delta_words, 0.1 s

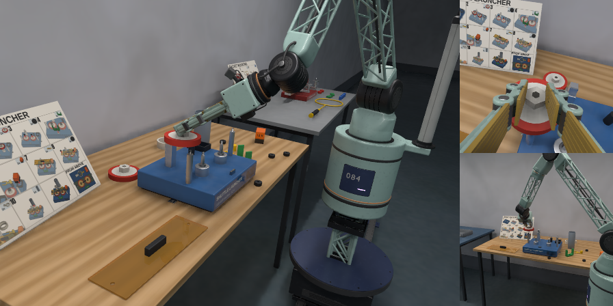R -101 326 1035, -79 57 21, 27 2 96, 32. Base. Camera 570, 3 36 93, 100 -9 0

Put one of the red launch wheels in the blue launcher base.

R right 38 down 2 away 42 tipaway 1 cw 7 tipright 1 close 31 B500500500
